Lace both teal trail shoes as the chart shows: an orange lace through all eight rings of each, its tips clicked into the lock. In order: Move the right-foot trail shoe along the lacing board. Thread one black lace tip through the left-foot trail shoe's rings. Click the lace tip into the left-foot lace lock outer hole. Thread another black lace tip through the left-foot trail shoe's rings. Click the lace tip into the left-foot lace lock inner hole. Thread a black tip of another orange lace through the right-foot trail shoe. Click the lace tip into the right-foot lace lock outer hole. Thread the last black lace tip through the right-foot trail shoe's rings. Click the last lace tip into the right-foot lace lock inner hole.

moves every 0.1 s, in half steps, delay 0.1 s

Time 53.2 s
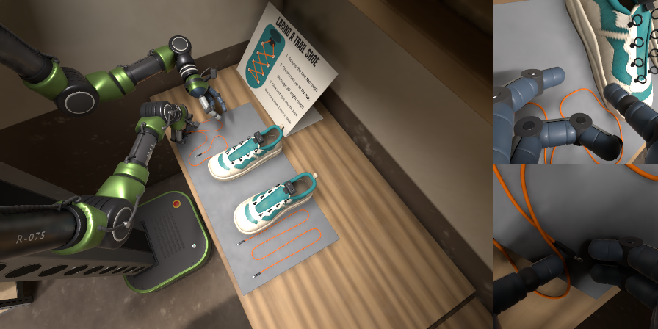C565 R440696374499600500465499407018t500483629i512517630m488518630e424620274 L476668380560570461489459409015t500534645i512482647m488521597e382621361

R501498497507534523500t500501500i500498500m500498500
R503500496508536525500t500503498i500498499m500498499
R503498496508538525500t500505498i500496499m500496499
R502498495509538527500t500499501i500499501m500499501
R500498496509538527500i500500501m500500501
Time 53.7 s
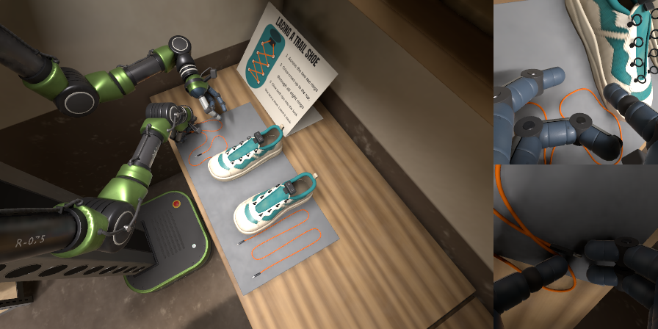C565 R440695374482598507442496418011t500487627i512514629m488514629e425620272 L476668380560570461489459409015t500534645i512482647m488521597e382621361

R500500496509538527500
R501500497508538525500
R502500495508538525500
R502500495506538526500
R500502496506538526500
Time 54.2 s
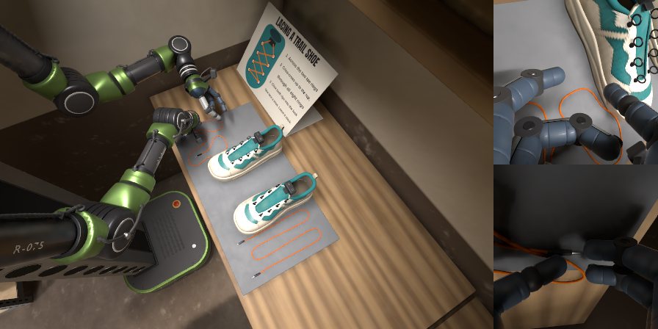C565 R440695373467592520424487437014t500484629i512515631m488515630e425621269 L476668380560570461489459409015t500534645i512482647m488521597e382621361

R500502496506538526500
R500502496506536526500
R499502494507536528500
R499502494507538528500
R497502495506538526500
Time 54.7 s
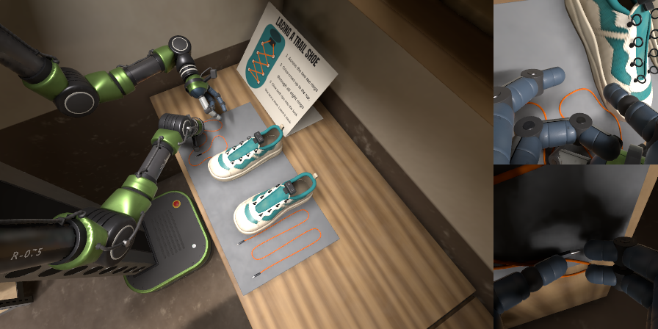C565 R440695373458585533414474457014t500484629i512515631m488515630e425621267 L476668380560570461489459409015t500534645i512482647m488521597e382621361

R497502495506538526500t500498501
R498502496506538526500
R500502496504538527500
R498502496504538527500
R498502496504536527500t500498502
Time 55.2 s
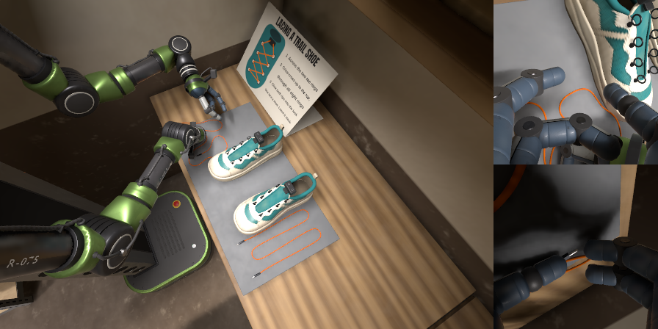C565 R440695373454573551412456483014t500484629i512515631m488515630e424622263 L476668380560570461489459409015t500534645i512482647m488521597e382621361

R497504493504536527500
R496506491504538527500
R493508490504538527500 L499498498
R493508490502538528500
R491512486503538530500
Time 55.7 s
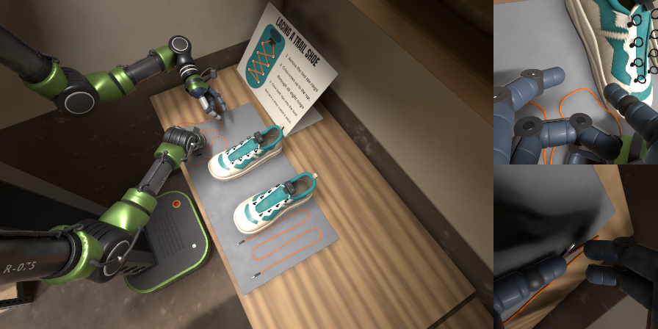C565 R440694374457563565418442502015t500483630i512515631m488515630e424622260 L477668380560570461489459409015t500534645i512482647m488521597e382621361

R490516485502540532500
R489520481501542535500
R485524478502542537500t500500499
R484528477503542539500
R481532474504544540500
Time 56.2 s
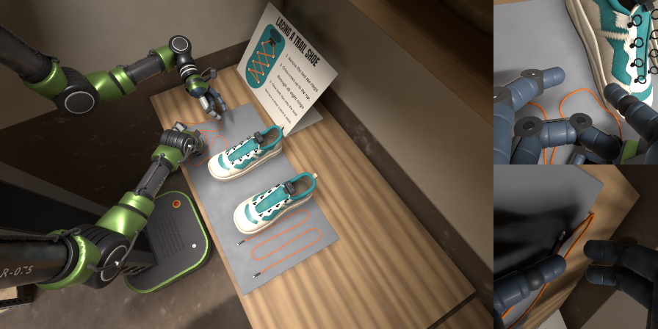C565 R441691375466555576431431520014t500484631i512515631m488515630e423622258 L477668380560570461489459409015t500534645i512482647m488521597e382621361

R478536473506544544500
R475540472506546546500
R474542473507546548500
R470546470506548548500t500495500
R497500499501496497500t500495500i500499500m500499500
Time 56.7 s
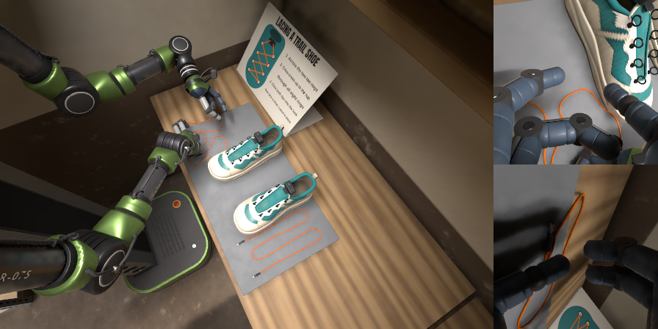C565 R443689375481549585453419536010t500488629i512515631m488515630e422622255 L477668380560570461489459409015t500534645i512482647m488521597e382621361

Rt500494501
Rt500492502
Rt500496501
Rt500499500
R501494497t500499500i500501500m500501500
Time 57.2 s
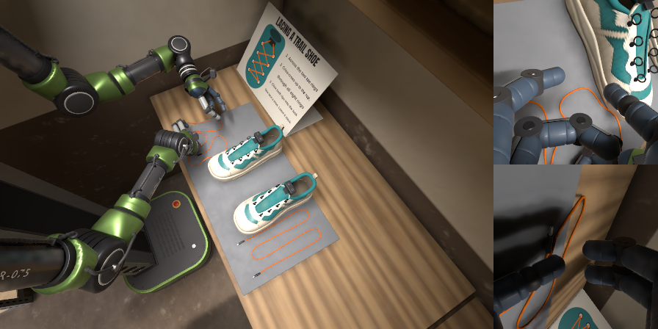C565 R442689375479551583448422535015t500482630i512514630m488514630e422623256 L476668380560570461489459409015t500534645i512482647m488521597e382621361

R499482498
R500470496 L499498498
R502464490499498498500t500501500 L497496499502500499500
R503468483497492495500 L496494497
R506476480498480486500t500502500 L498494496501500497500
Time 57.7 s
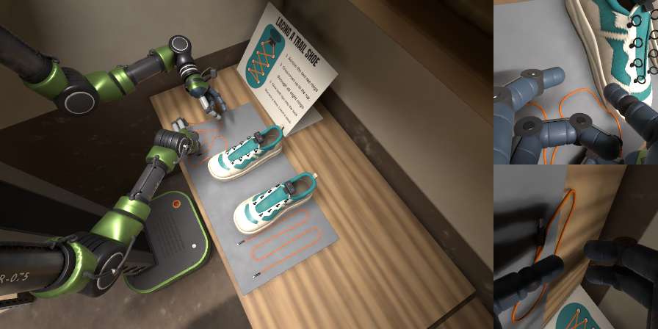C565 R443686375478550584449421534016t500482630i512515631m488515630e422622254 L477668380560570461489459409015t500534645i512482647m488521597e382621361

R505482478499470479500 L499494498501500497500
R507488477499464474500
R507490477498462472500 L500496500502500499500
R508494474497462470500 L499496498502500499500
R507494472497462470500 L499494498
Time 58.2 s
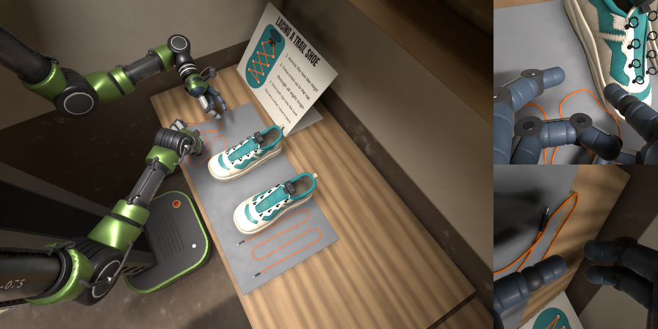C565 R444682370470555578432430523014t500484629i512515631m488515630e421622251 L477667380561570462488460409015t500534645i512482647m488521597e381621360

R506496471495462471500 L498494496
R505498469495464471500 L498494496502500499500
R506498471495464471500 L499494498
R506498471494464469500 L499494498501500497500
R507496472492464470500 L499494498501500497500
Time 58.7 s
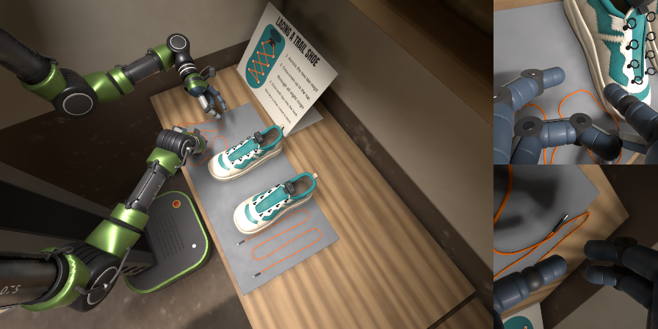C565 R445682363462566565414449502014t500484629i512515631m488515630e419622248 L477666380561570463488461409015t500534645i512482647m488521597e381621360

R505496473492464470500 L497496499
R505496473493464472500
R505496473493464472500
R505498473492464470500
R503498474492464470500
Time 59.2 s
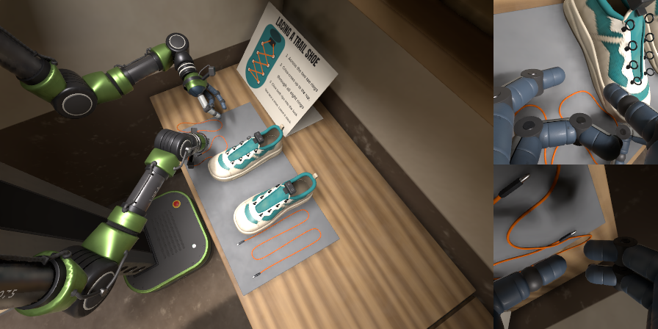C565 R447681358462578550407468480014t500484629i512515631m488515630e419622246 L476665380562569463488462408015t500534645i512482647m488521597e380621360

R504498476492464470500 L499500498
R502498477491464471500 L499502498
R501500479491464471500
R500504482489464472500 L499502498498500501500
R501506484490462474500 L499502498
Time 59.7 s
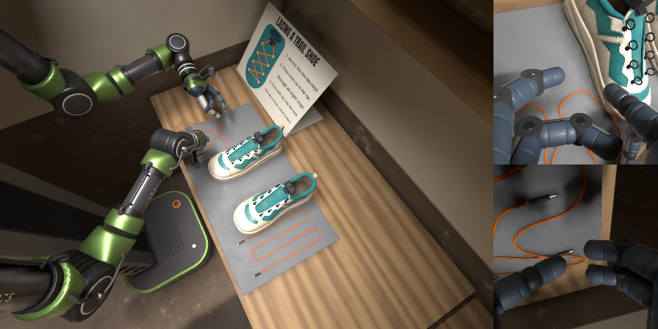C565 R448681353469588536411486456014t500484629i512515631m488515630e418622245 L476666380562569463488462408015t500534645i512482647m488521597e381621360

R500508487490462474500 L499504498499500503500
R501510488490462474500
R500512491487464473500 L499504498
R498512492487464473500 L499502498498500501500
R497514495488464475500 L499504498
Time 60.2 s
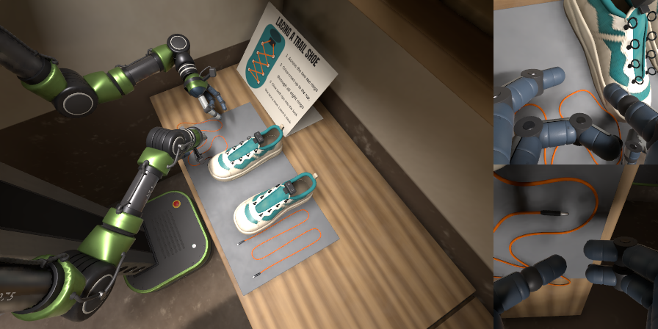C565 R449684350479596520425497434014t500484629i512515631m488515630e419622246 L477667380561570462488461409015t500534645i512482647m488521597e381621360

R496516497488462475500
R497518499486462476500 L497504499
R496520500486462476500 L497502499499500503500
R496520500484462477500 L497504499
R496520500485462478500 L499504498
